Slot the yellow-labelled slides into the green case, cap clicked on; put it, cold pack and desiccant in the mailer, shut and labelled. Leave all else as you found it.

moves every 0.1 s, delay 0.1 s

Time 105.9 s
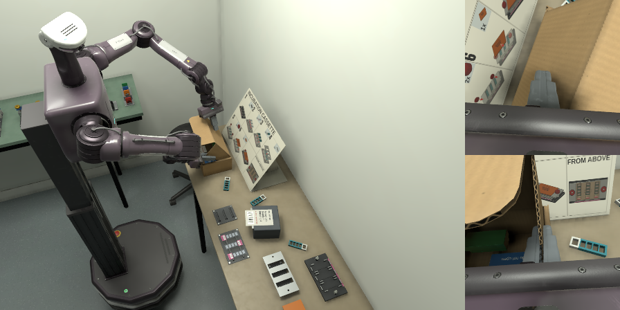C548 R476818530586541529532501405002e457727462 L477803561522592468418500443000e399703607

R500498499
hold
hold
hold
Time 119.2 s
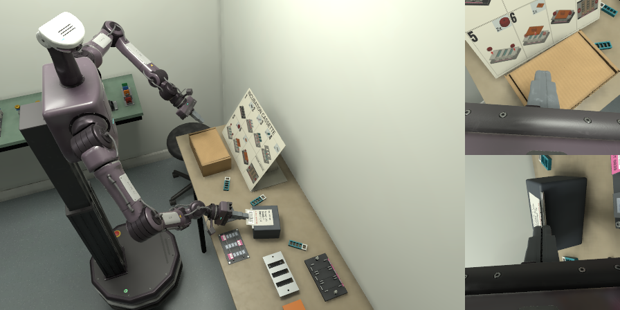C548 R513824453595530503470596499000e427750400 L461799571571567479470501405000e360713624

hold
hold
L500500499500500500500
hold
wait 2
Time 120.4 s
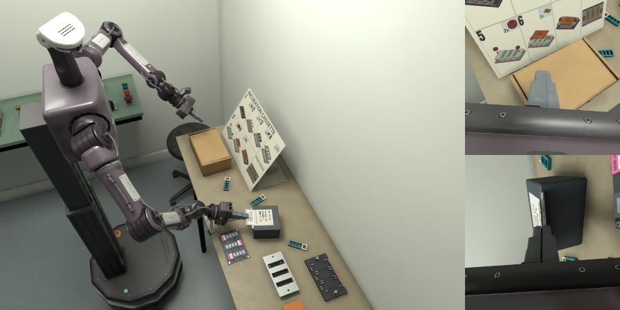C548 R513824453595530503470596499000e427750400 L461798572574565481474500403000e357713625

R474488498
R469478497
R464473498
R461472500500499500500
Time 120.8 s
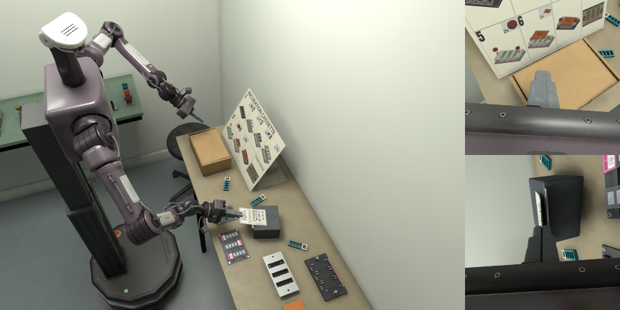C548 R504819453595531504469595499000e425747395 L462798572574565481474500403000e357713625

R464474508500495500500e497488488 L500500500
R469478517500490500500
R480485526500486499500
R490494530500483499500
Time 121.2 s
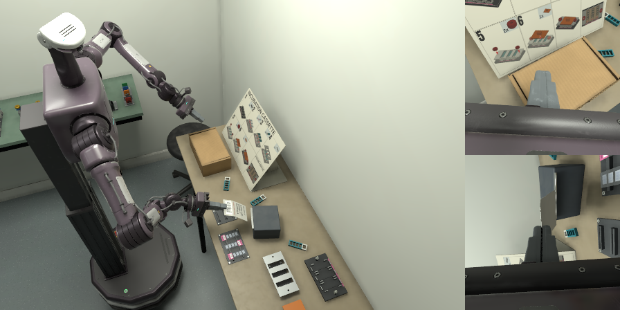C548 R489808456594532511468595497000e422741389 L461798572574565481474500403000e357714625

R495498533501482500500
R495498533501482500500
R495498532500482500500
R495498532500482500500
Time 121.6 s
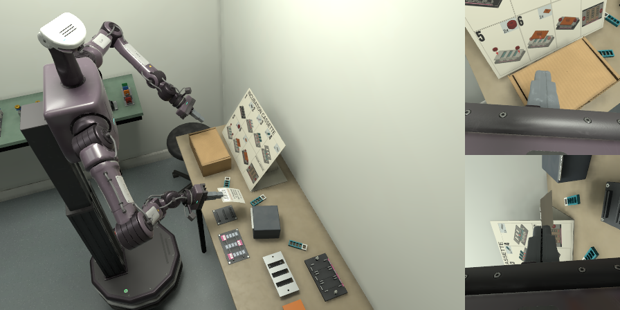C548 R486806468589531532470595490000e423738387 L462798572574565481474500403000e357714625

R494498532500482500500
R494498532500482500500
R494499531500482500500e510494504
R494499531500482500500
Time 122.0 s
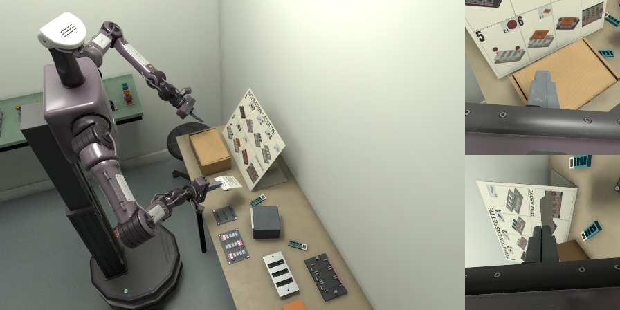C548 R484805485576531557475595482000e425736387 L462798572574565481474500403000e357714625

R493498531500482500500
R493498531500482501500
R493498531501482501500
R493497531501482500500
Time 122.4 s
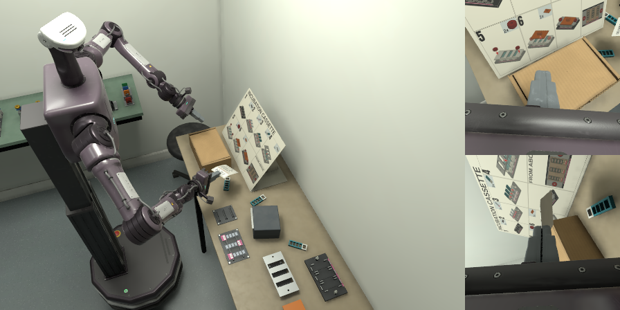C548 R482805498557531576480595476000e429734390 L462798572574565481474500403000e357713625

R493498530500482500500
R493498530500482500500
R492498529500482500500
R492498529500483500500
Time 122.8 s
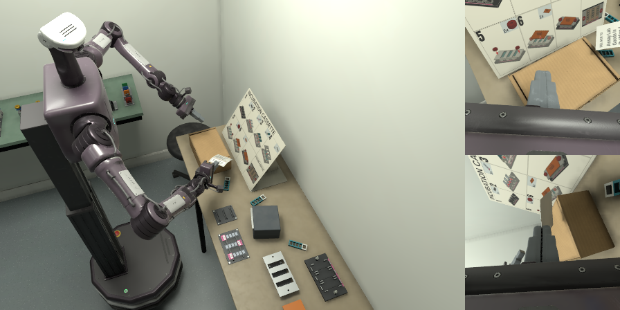C548 R479805512535531589487595472000e435735395 L462798572574565481474500403000e357713625

R492498529500483500500e519502523
R492498529500482500500e521500526
R493498528500482500500
R492498528500482500500
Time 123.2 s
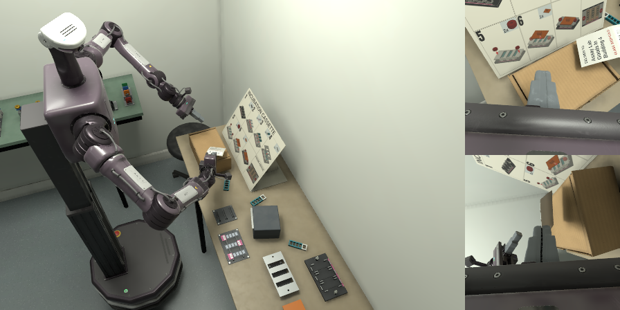C548 R476804525510531595495595470000e442736404 L462798572574565481474500403000e357713625

R492497528500482500500
R492498527500483500500
R493499525500484500500
R493498523500485500500
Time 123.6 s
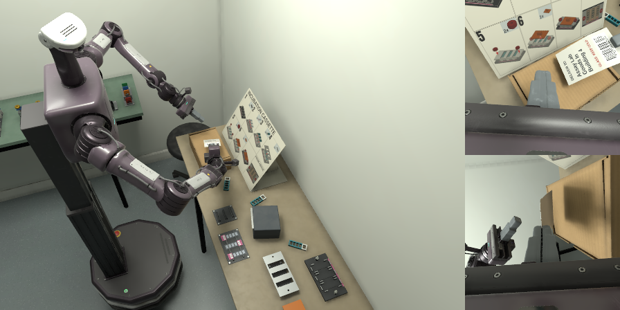C548 R473803538484530594503595470000e450736417 L462798572574565481474500403000e357713625

R495497517500488500500
R496499510500492500500
R497499504
hold
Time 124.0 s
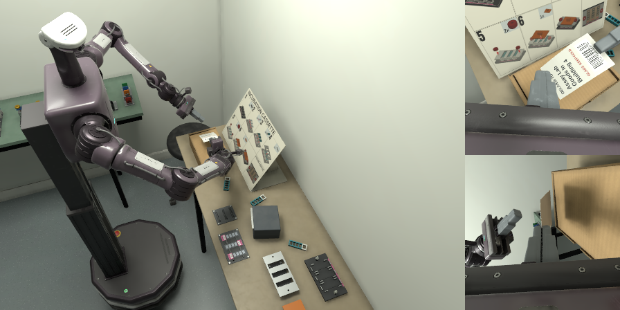C548 R471803546467530589508595471000e454736430 L462798572574565481474500403000e357713625

hold
hold
hold
hold
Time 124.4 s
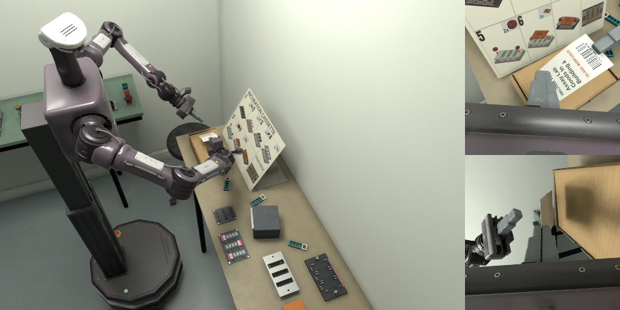C548 R471803546467530589509595471000e454736430 L462798572574565481474500403000e357713625

R500500499
R500499498
hold
hold
hold
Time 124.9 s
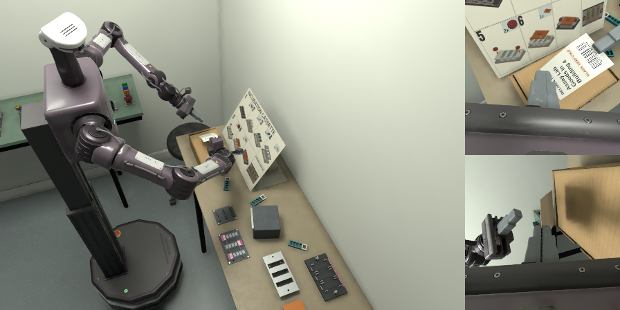C548 R471803546467530589509595471000e454736430 L462798572574565481474500403000e357713625

R499509499500500499500 L501507496
R500518499500500498500 L503517492
R500522498 L504526487e526512494
R500521497500500499500 L505531486500500499500
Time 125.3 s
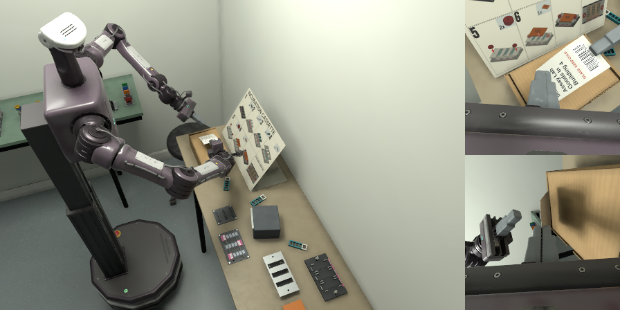C548 R472808546467531589510595471000e454738432 L463803570574565481474500403000e360715624

R500519496 L504530488
R499516496 L502527491
R499513496 L500521495
R500510496 L499516498
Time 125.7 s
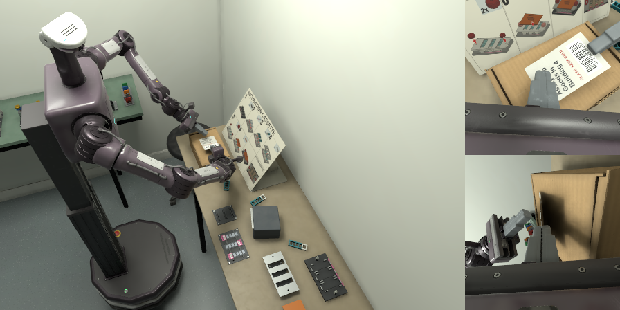C548 R472817545467531589511595471000e452742436 L465816566574564480474500403000e369722621

R499506497 L499513499
L499511499
L499506499
hold
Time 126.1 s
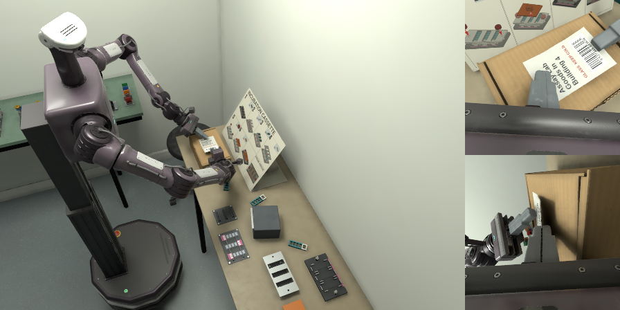C548 R472819544467531589511595471000e451744437 L465821565575564480474500403000e372726619

hold
hold
R500499499500500500513
hold
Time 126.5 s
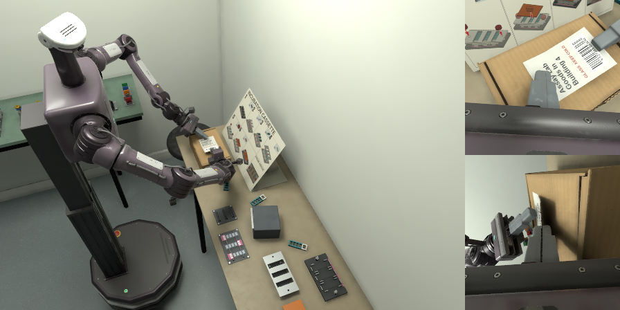C548 R472819544467531589511595471000e451744437 L465821565575563480474500403000e372726619

hold
hold
hold
hold
R500499498
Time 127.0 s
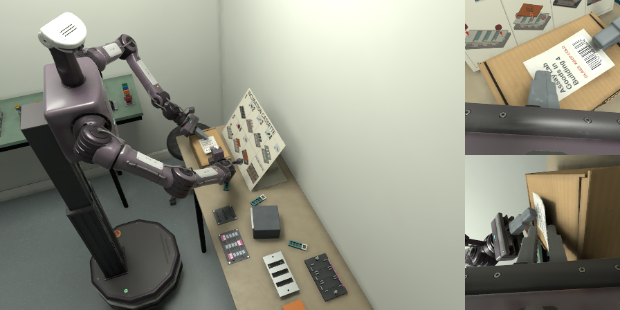C548 R472819544467531589511595471013e451744437 L465821565575563480474500403000e372726619

R503498490
R508497478499500500494
R512496466496500499500
R515497460493500498487
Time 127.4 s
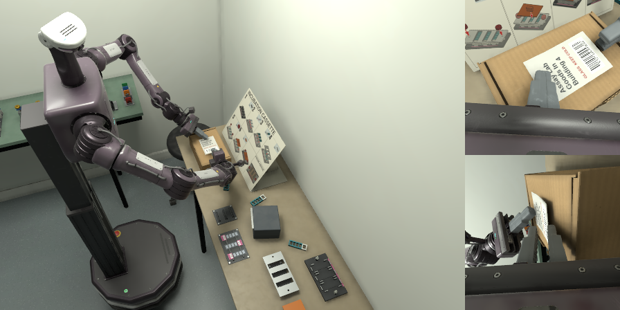C548 R474818540468532589511595470013e451742434 L465821565575563480474500403000e372726619

R511504468491500497500
R505512484491499497500 L498502499
R499515499493499498500 L501502492
R496512507496500498500 L505501484
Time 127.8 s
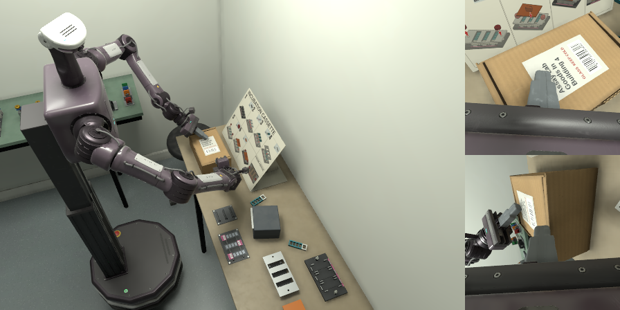C548 R479821526469543585515590459000e454736428 L465821565575564480474500403000e372726619

R497507506498500499500 L507501478
L507501476
R498501500 L507501474e520507489
L508501475
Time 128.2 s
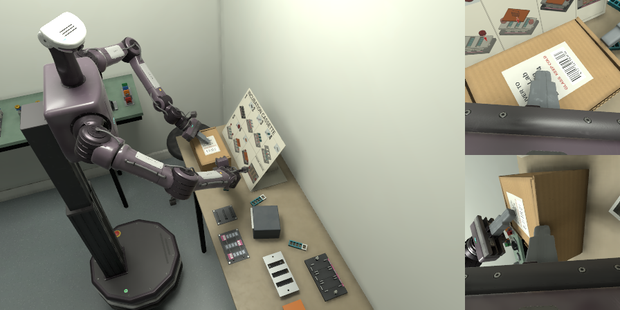C548 R479824529469547583516588456000e454737431 L468821557575564480474500403000e377729616

L508501476
R498500501 L507501476
L506501479
L505501482
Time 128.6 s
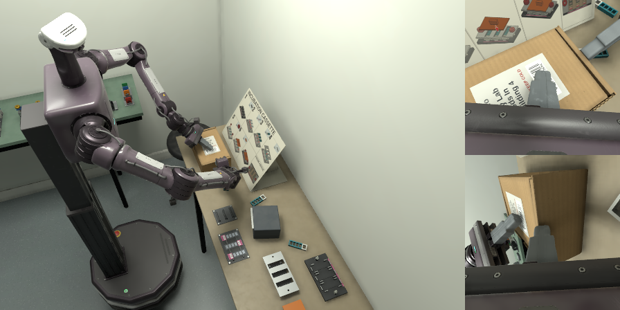C548 R479824528469547583516588456000e454737430 L472821546574564481474500403000e384732612

L502501490
hold
hold
hold
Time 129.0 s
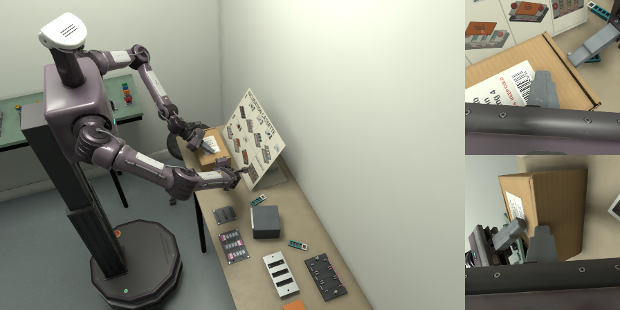C548 R478824528469547583516588456000e454737431 L474821541574564480474500403000e387733609

R501492492500500500510 L498491501
R501483482500500500528 L497482503500500500511
R496471475 L491474510
R488462472500500500540 L482473517500500500527
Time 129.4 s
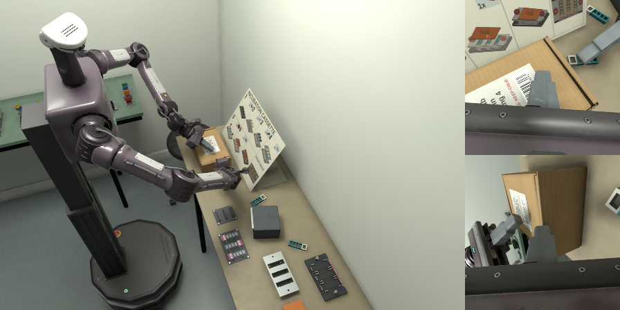C548 R479820524469547583516588456000e454734426 L473817542574564480474500403000e386731611

R485459473500500499540 L476474525
R484462476500500500540e493473469 L472478529500500500540e467478520
R488470483500500500540 L471480531500500500532
R493480489500499500527 L473480531500500500530
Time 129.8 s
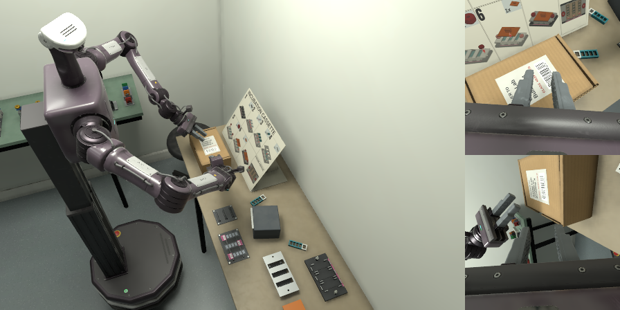C548 R473803512470547583516588455040e451722409 L462806553574564481475500403032e373722620

R496490495 L476482528
L479484524500500500507
L483488517
L488491511
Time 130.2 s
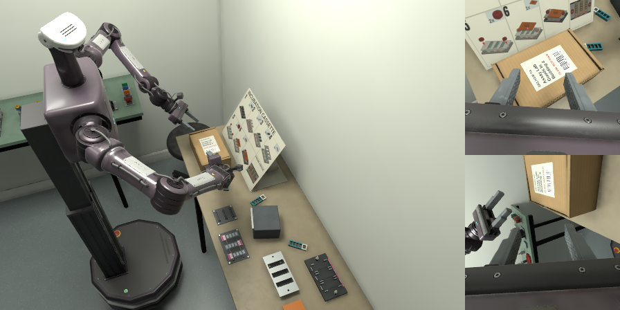C548 R472799511469547582516588455060e450718405 L452798565574564481475500403060e354715625

L494496505
L498499501
hold
hold
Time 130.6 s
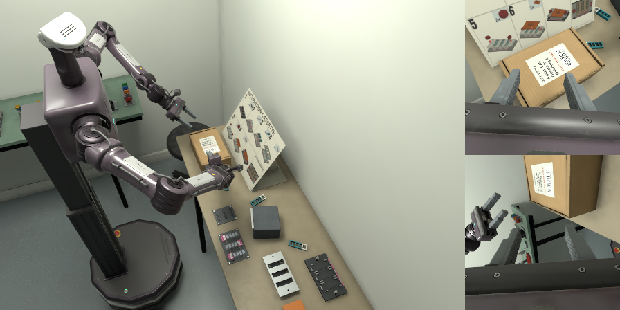C548 R472799510469547583516588456060e450718405 L450797567574564481475500403060e349713625

hold
hold
R498499499 L497499500
hold
L498499500
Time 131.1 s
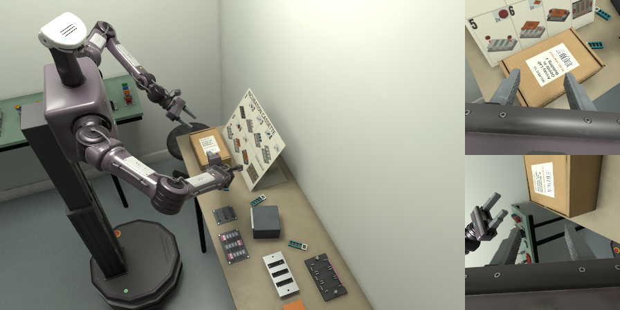C548 R472799510469547583516588456060e450718405 L450797568574564481475500403060e349713625

hold
hold
hold
hold
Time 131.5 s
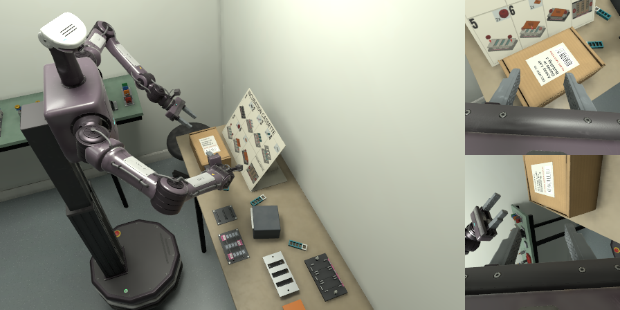C548 R472799510469547583516588456060e450718405 L450797568574564481475500403060e348713625

hold
hold
hold
hold
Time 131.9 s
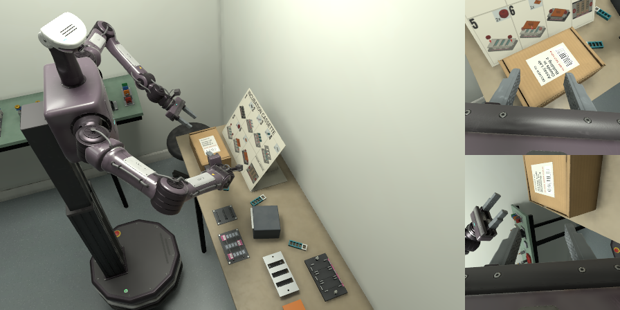C548 R472799510469547583516588456060e450718405 L450797568574564481475500403060e348713625

done
